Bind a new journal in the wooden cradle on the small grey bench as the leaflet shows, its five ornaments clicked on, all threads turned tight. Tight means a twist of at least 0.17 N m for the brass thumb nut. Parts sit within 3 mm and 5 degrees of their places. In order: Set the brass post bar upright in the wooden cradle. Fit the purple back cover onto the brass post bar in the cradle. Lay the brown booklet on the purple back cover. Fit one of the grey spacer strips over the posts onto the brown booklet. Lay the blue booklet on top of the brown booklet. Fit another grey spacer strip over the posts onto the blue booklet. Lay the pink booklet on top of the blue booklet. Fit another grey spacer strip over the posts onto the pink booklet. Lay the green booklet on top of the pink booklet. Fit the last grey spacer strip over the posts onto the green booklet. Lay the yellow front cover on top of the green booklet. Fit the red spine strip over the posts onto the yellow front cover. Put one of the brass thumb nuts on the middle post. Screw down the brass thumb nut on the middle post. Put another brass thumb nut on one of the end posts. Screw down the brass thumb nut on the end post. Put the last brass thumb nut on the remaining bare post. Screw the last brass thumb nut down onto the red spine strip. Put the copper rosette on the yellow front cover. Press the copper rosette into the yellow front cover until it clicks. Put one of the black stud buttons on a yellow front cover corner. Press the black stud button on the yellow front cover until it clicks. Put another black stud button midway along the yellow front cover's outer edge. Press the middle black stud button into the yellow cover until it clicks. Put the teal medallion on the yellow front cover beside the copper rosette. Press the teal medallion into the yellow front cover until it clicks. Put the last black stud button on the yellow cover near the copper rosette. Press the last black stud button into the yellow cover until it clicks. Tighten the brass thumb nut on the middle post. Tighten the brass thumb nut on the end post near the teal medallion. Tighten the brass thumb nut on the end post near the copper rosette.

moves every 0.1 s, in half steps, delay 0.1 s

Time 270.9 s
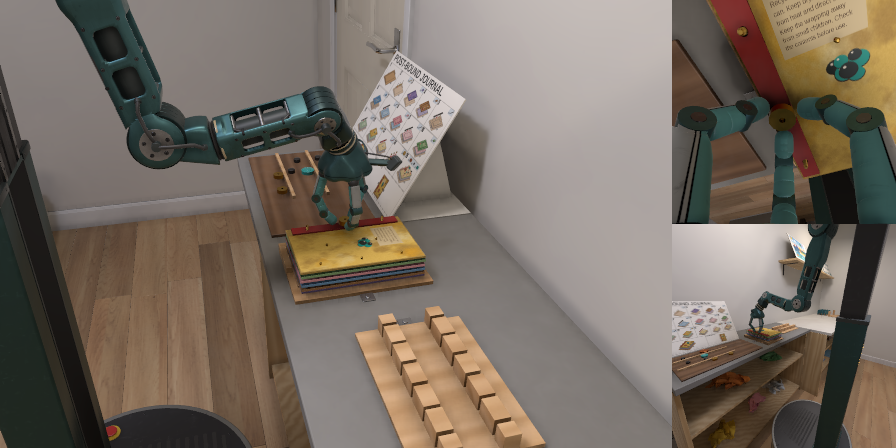C529 R503637502500600499448499414031t500476652i520512652m480512652e429584476

R502498501501376503500
R502500501499374502500t500502500m502499500
R499500502499390502500t500507497i492495496m508495496
R499498502502436501500t500513494i484491492m515491492
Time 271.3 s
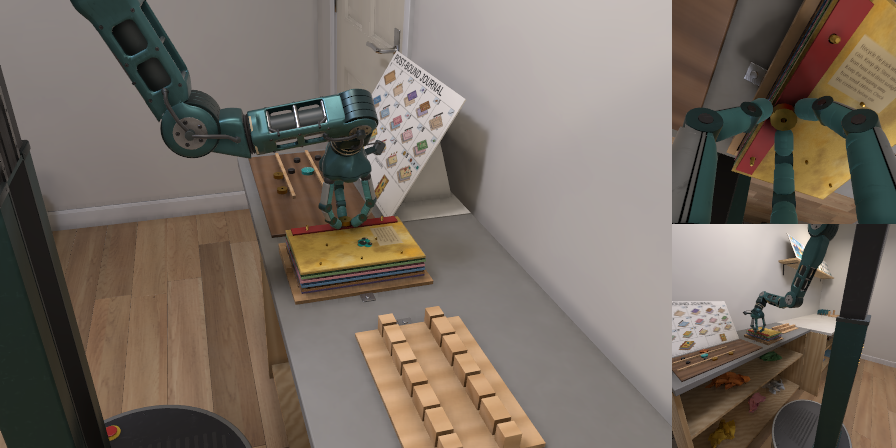C529 R503637502501600499534499406024t500479653i517510653m483510653e444579477

R500500500502494501500t500515493i481489489m519489489
R500498500500556500500m517490490
R500498500498600499500t500512495i487492493m513492493
R500498500500620500500t500511495i489493494m511493494
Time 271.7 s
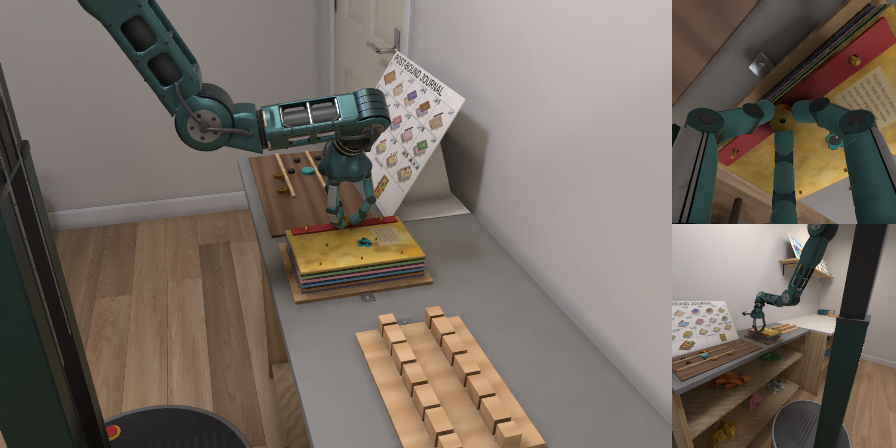C529 R503637502500600499545499411018t500482652i514508652m485508651e446578477

R500498500501624498500t500512495i487492493m513492493
R501500498501624498500t500514493i485491491m515491491
R498498499499622497500t500509496i490494495m510494495
R498498499499616497500t500502499i498499499m503498499
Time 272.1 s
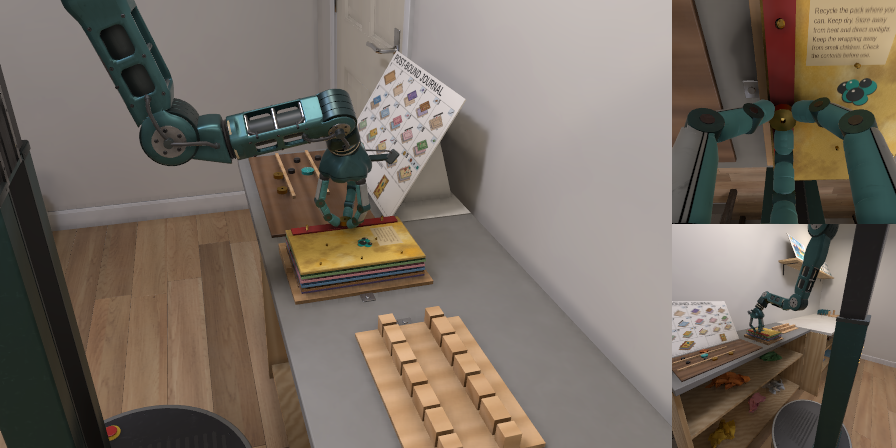C529 R503637502499600499461499408018t500482652i515508652m485509651e432583476

R500498500501606498500t500499500i501500500m499500500
R502498501501570498500t500499500i501501500m499501500
R502500501501524498500t500498500i502501500m498501500
R500502500500464500500t500497500i502501500
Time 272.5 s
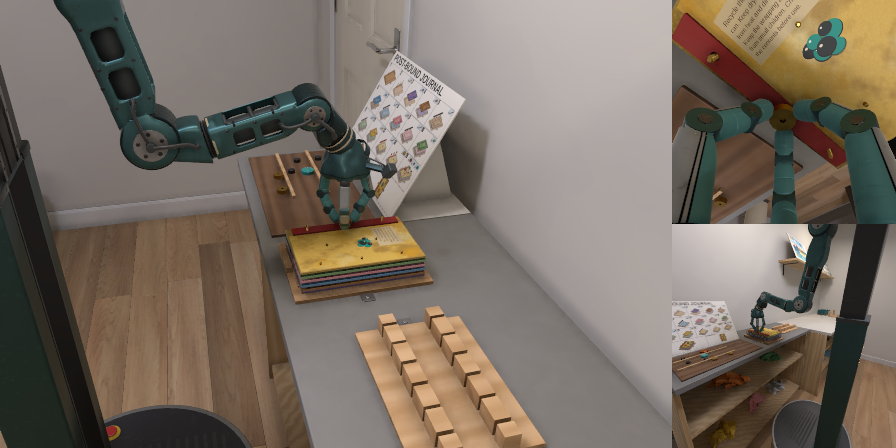C529 R503637502500600500410500456022t500480652i516509652m483510652e424585476

R498502499499418502500t500495500i505503500m496502500
R500500500499390502500
R502500501500380500500t500501500i499500500m501500500
R502500501500376500500t500505500i496498500m504498500
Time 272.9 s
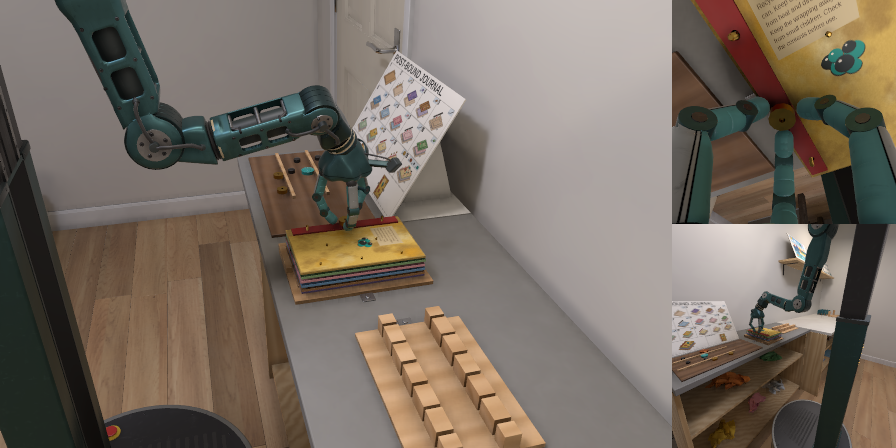C529 R503637502499600499440499420030t500476652i520512652m480511652e428584476

R502500501502376501500
R502498501501376503500t500505500i496498500m504498500
R500498500499378502500t500501499i498499499m502499499
R499498502499410502500t500506497i491495495m509495495
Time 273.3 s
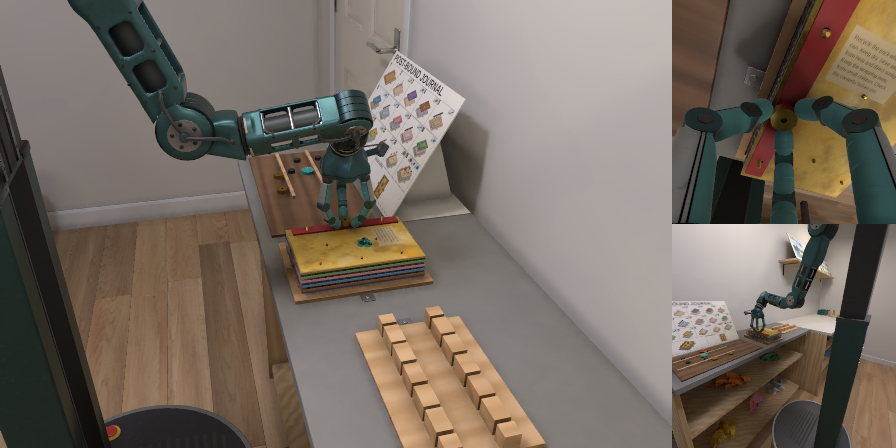C529 R503637502500600499523499403022t500480652i517510653m484509652e442580477

Rt500511494i484491491m516491491
R500500500500526500500t500513494i483490490m516491491
R500500500501582498500t500509496i489493494m510494494
R498498499501614498500i490494495m510494495
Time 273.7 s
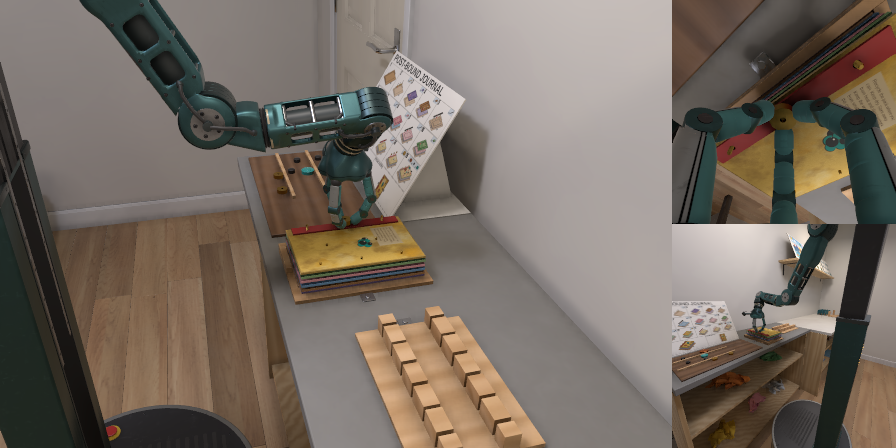C529 R503637502500600499546499411018t500481651i515509651m486508651e444579477

R500498500501624498500
R500500500500624500500t500510495i487493493m512493493
R500500500501624498500
R500498500501620498500t500505498i494497497m506497497
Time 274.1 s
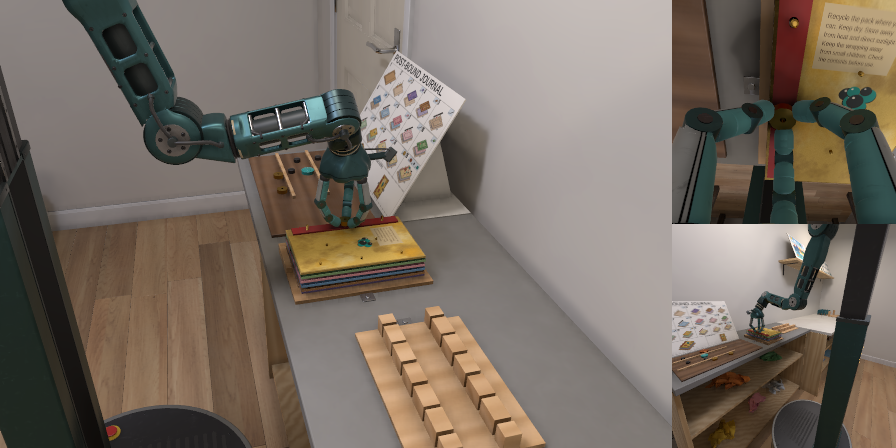C529 R503637502499600499472499404019t500481651i515509651m486508651e433583476

R501498498499614497500t500499500i501500500m499500500
R501498498499590497500t500499500i501501500
R502498501501548498500t500498500i502501500m499501500
R500500500t500498500i502501500m499501500
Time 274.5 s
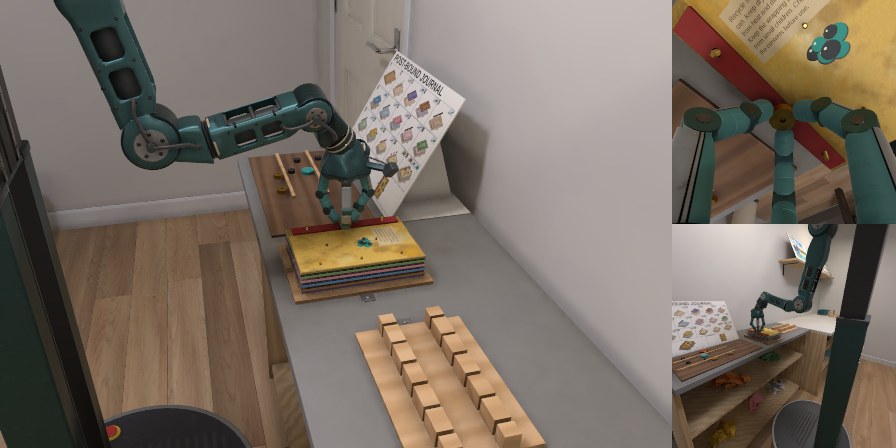C529 R503637502500600499412499452022t500480652i516509652m484509652e424585476

Rt500497500i503502500m498501500
Rt500498500m498501499
hold
hold
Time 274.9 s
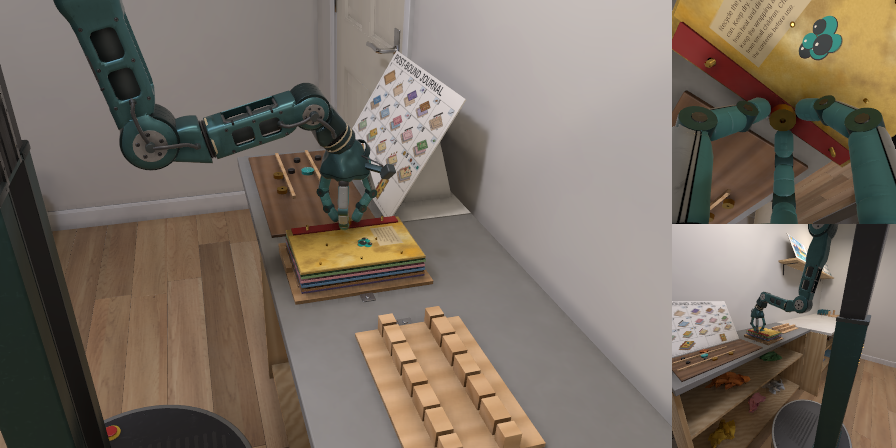C529 R503637502500600500409500458027t500477652i519511652m482511652e424585476

Rt500499500i502501500m498501500
R500500500500494500500m498501501
R500500500500460500500t500498501i502501501m497501502
R500502500499418502500i502501501m498501501
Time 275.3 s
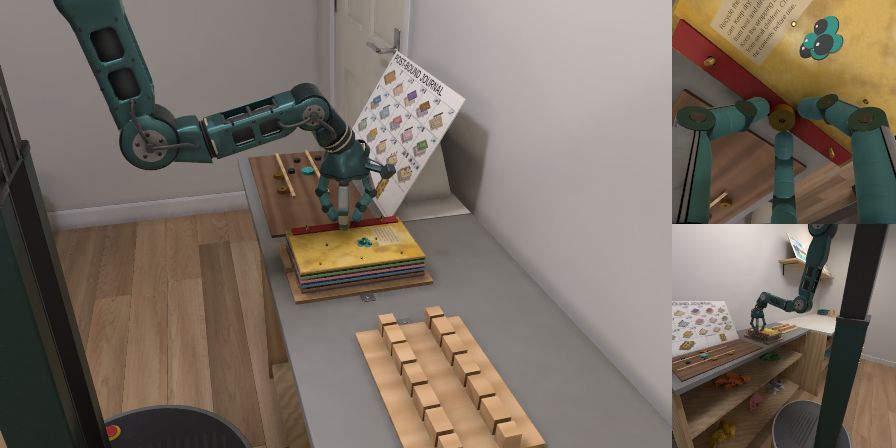C529 R503637502500600499411500454031t500476652i521512652m480512651e424585476

R500500500499392502500
R502500501500380500500t500501500i499500500m501500500
R502500501502376501500t500505500i496498500m504498500
R504500502502376501500
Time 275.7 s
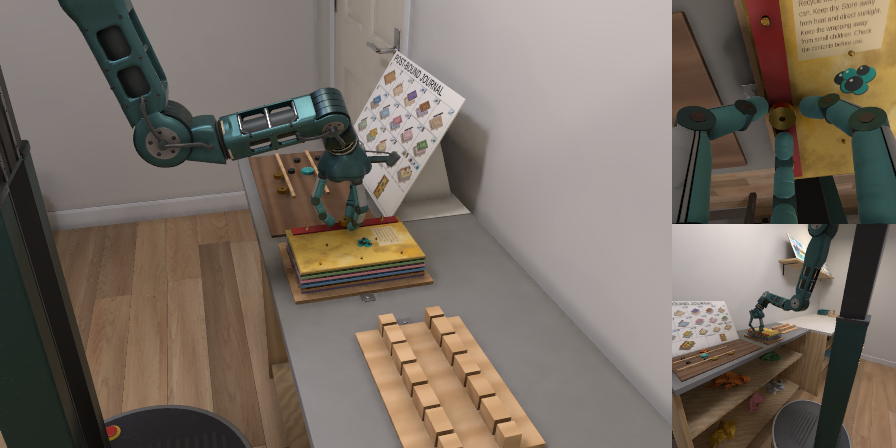C529 R503637502500600499469499405033t500475652i521512652m479512652e431584476

R502498501502376501500t500505500i496498500m504498500
R502498501500378500500t500504500i496498500m504498500
R499498502499412502500t500502499i497498499m503498499
R499500502499460502500t500507496i490495495m509495495
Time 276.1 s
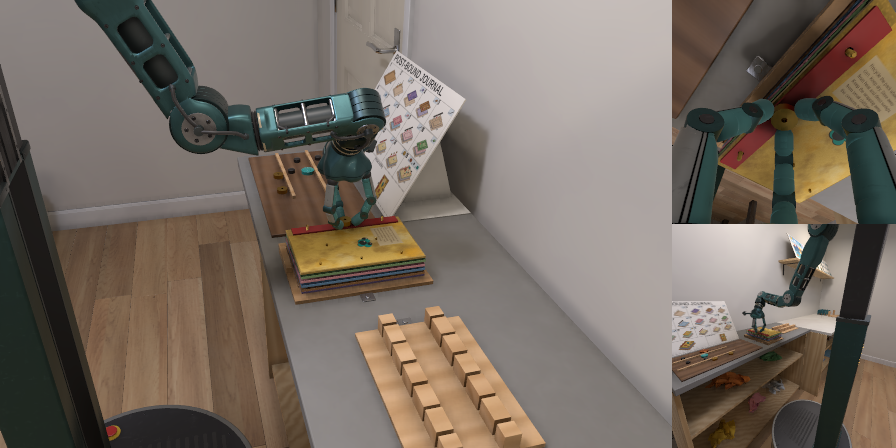C529 R503637502501600499552499414022t500481653i517510653m483510652e445578477

R500500500500526500500t500512494i484491491m516491491
R501500498500582500500t500514493i482490489m517490490
R499498497500614500500t500511495i487493493m513493493
R498498499501624498500i488493494m511493494
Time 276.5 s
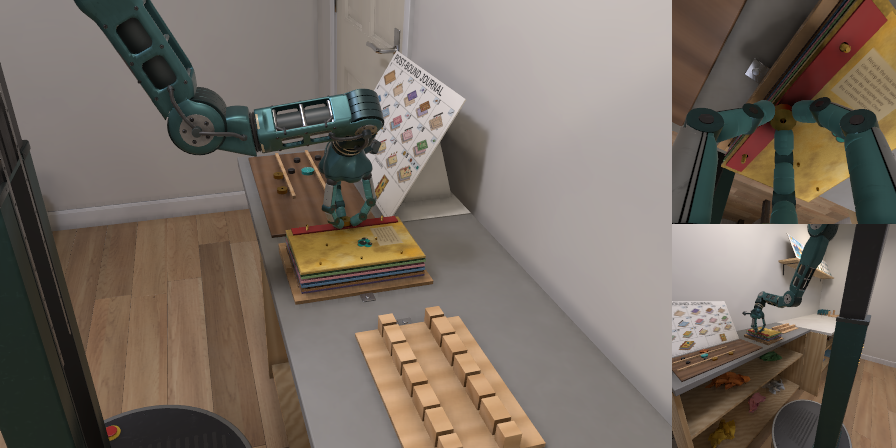C529 R503637502500600499526499403018t500482651i515509651m485509651e444579477

R500498500501624498500t500512495i487492493m513492493
R500498500499624497500
R500498500499620497500t500505498i494496497m506496497
R498498499499614497500t500499500i501500500m500500499
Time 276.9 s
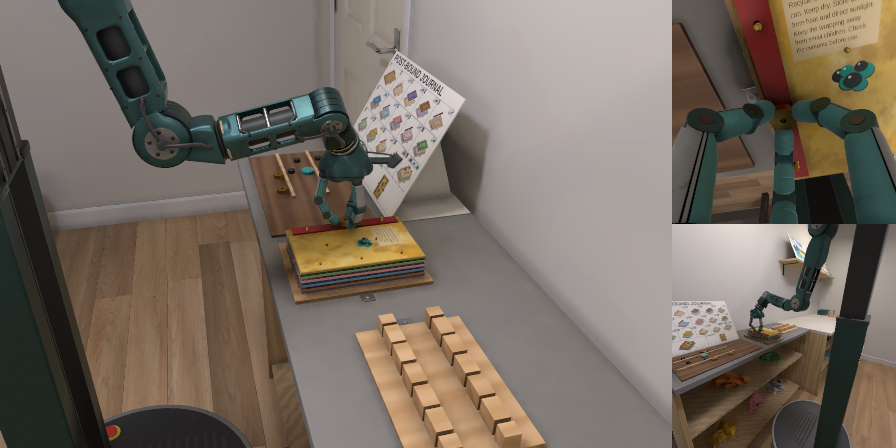C529 R503637502499600499442499419018t500482652i515509651m485509651e430584476

R501498498501590498500t500499500m499500500
R500500500501548498500t500499500i502501500m499501500
R500500500501494498500t500498500i502501500m499501500
R500502500500438500500t500496500i503502500m498501500
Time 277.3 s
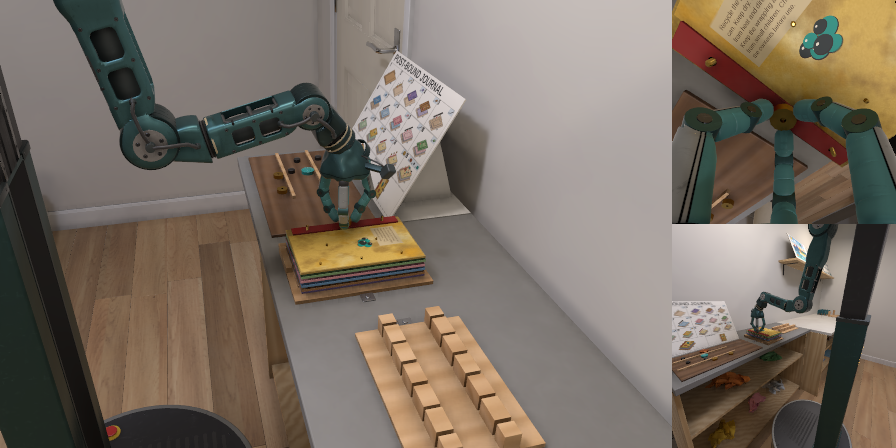C529 R503637502500600499410500457023t500480652i517510652m483510652e424585476

R500502500499402502500m497502500
R502500501499384502500i503502500
R502500501500378500500t500504501i498499501m502499501
R502500501502376501500
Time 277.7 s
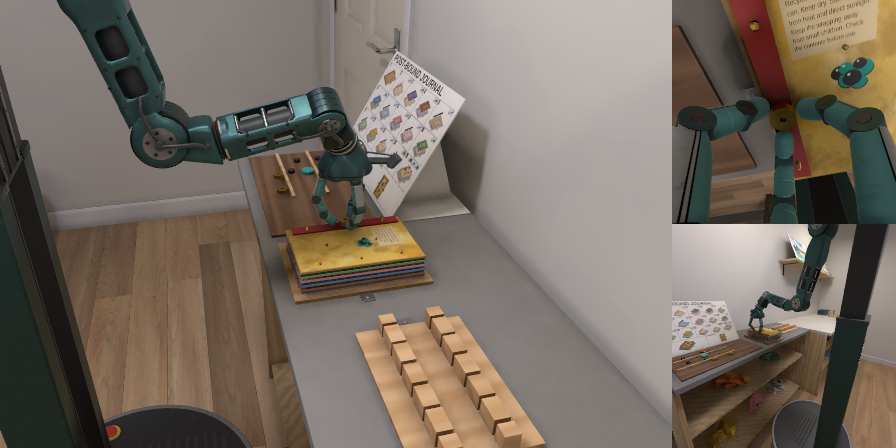C529 R503637502500600499459499409030t500476652i520511652m480511652e429584476

R500500500501376503500t500505500
R500498500499376502500t500502499i499499499
R500500500499390502500t500506497i493496496m507496496
R500498500502436501500t500512494i486492492m513492492
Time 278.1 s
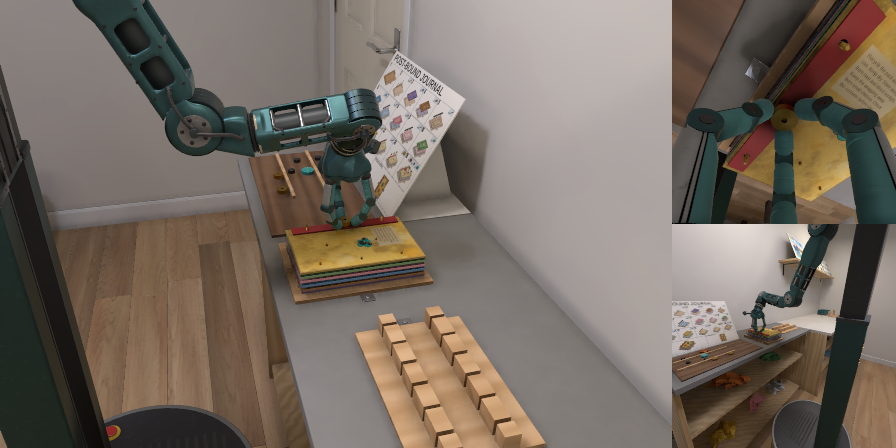C529 R503637502501600499544499410023t500481652i517510652m483510653e443579477

R500498500502492501500t500515493i482490490m518490489
R500498500500556500500
R500498500498600499500m516491491
R500498500498622499500
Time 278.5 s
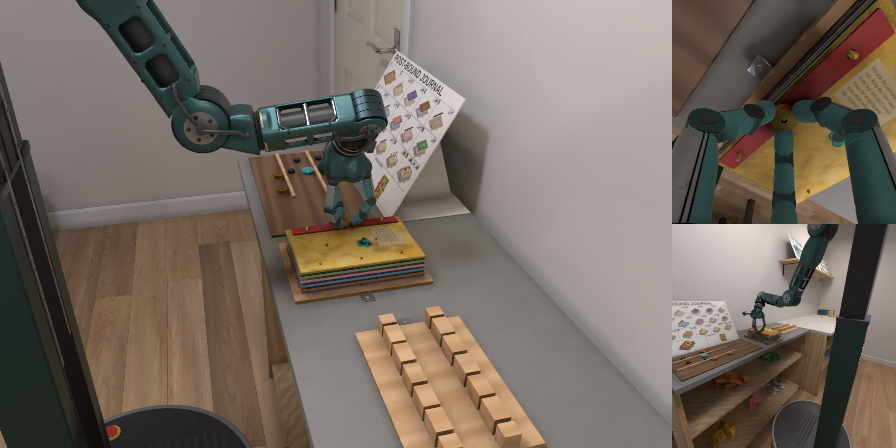C529 R503637502500600499526499403018t500483652i515509651m485509651e442580477

R501498498501624498500
R501498498501624498500
R499498497499622497500t500509496i489494495m511494495
R499498497499618497500t500502499i497499499m503498499
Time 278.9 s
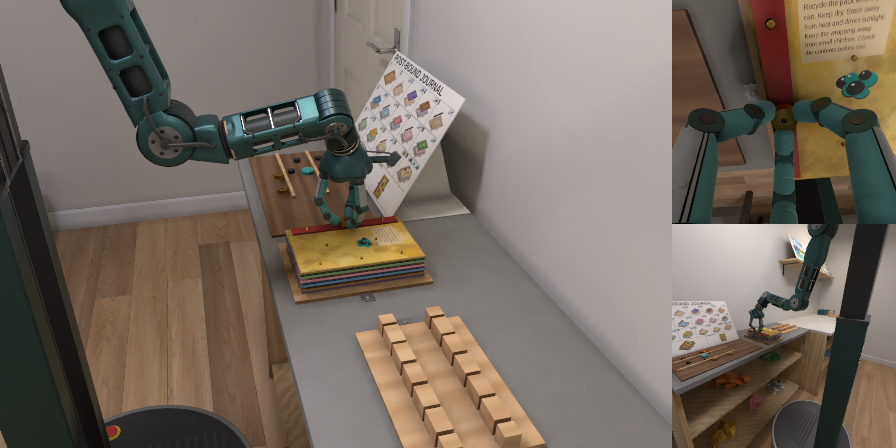C529 R503637502499600499451499413018t500483652i515509651m485509651e432583476

R499498497499606497500t500499500i501500500m499500500
R501498498499570497500t500499500i501501500m499501500
R500500500501524498500t500499499i502501499m499501499
R498502499500464500500t500499499i502501499m498501499
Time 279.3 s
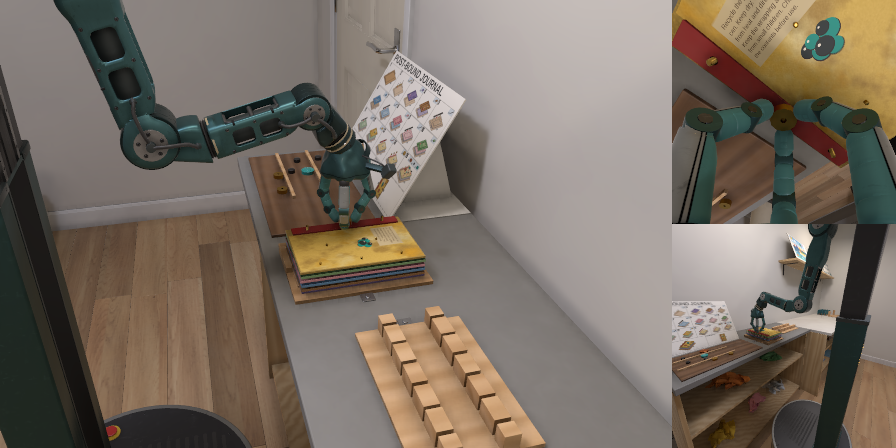C529 R503637502500600499410500457023t500480652i517510651m483510652e424585477

R498502499499418502500t500497499i503502500m497502499
R500500500499390502500t500497500
R502498501500380500500t500498501i502501502m498501502
R502498501502376501500t500502501i499499502m501499502
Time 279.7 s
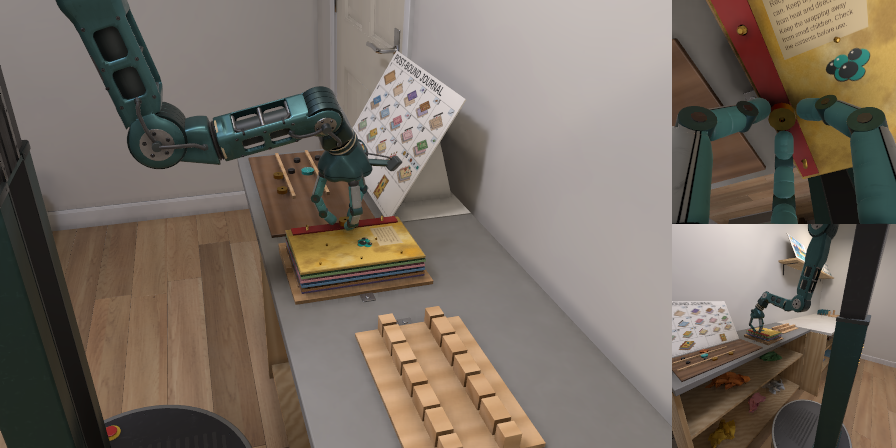C529 R503637502500600499449499414029t500477651i519511651m480511651e428584476

R502500501502376501500t500503501i498499501
R502500501502376501500t500504500i496498500m504498500
R502500501499378502500t500501500i498499500m501499500
R499498502499412502500t500505498i493496497m507496497
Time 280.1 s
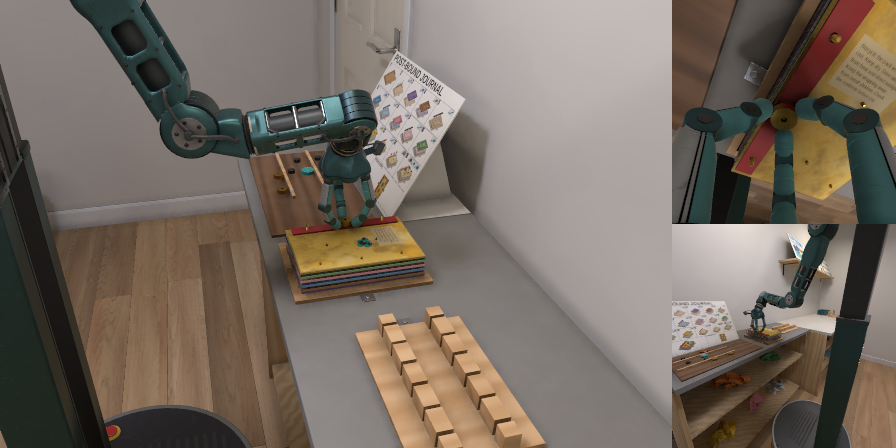C529 R503637502501600500534499406024t500480653i518510653m482510653e441580476

R499498502t500510495i487492493m513493493
R500500500500526500500t500515493i481489489m519489489
R500500500500580500500t500510496i485491492m514492493
R500498500501614498500t500508497i487493494m512493495
